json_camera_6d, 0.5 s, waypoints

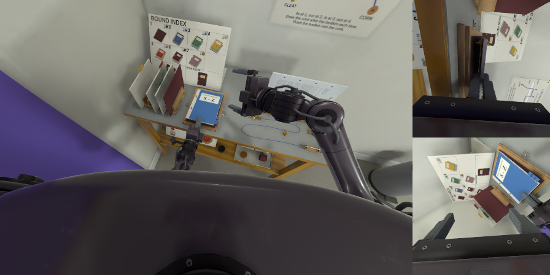R 99 -167 548, -50 -43 75, -5 88 47, 110. L -32 -86 780, 28 -84 47, 2 -48 -87, 5. Base. Camera 707, 0 -42 -91
{"right": {"position": [0.099, -0.167, 0.548], "rotation": [0.863, -0.202, 0.464, -0.048, 0.880, 0.472], "gripper": 0.110}, "left": {"position": [-0.032, -0.086, 0.780], "rotation": [-0.961, -0.253, 0.115, 0.023, -0.484, -0.875], "gripper": 0.005}, "base": [0.000, 0.000, 0.000]}

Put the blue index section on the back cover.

{"right": {"position": [0.099, -0.167, 0.548], "rotation": [0.863, -0.202, 0.463, -0.048, 0.880, 0.472], "gripper": 0.110}, "left": {"position": [-0.035, -0.080, 0.777], "rotation": [-0.961, -0.252, 0.114, 0.022, -0.479, -0.877], "gripper": 0.020}, "base": [0.000, 0.000, 0.000]}
